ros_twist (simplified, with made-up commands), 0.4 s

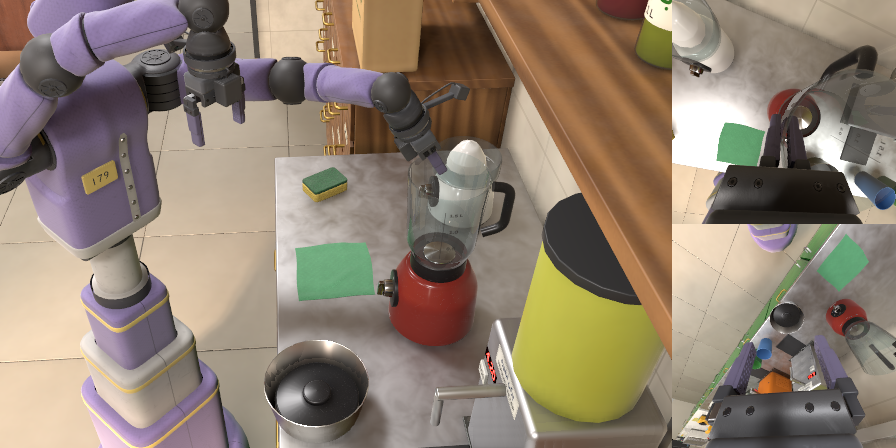R 324 59 1360, 0 0 -100, 0 100 0, 68. L 498 393 1189, 35 39 -85, 82 -57 7, 7. Camera 1006 -475 1921, -49 57 -66, 76 65 0

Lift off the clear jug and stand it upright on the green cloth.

right_twist: {linear: {x: 0.000, y: 0.000, z: 0.000}, angular: {x: 0.00, y: 0.00, z: 0.00}}
right_gripper: {position: 0.068}
left_twist: {linear: {x: 0.000, y: -0.001, z: 0.011}, angular: {x: 0.00, y: 0.00, z: 0.00}}
left_gripper: {position: 0.000}
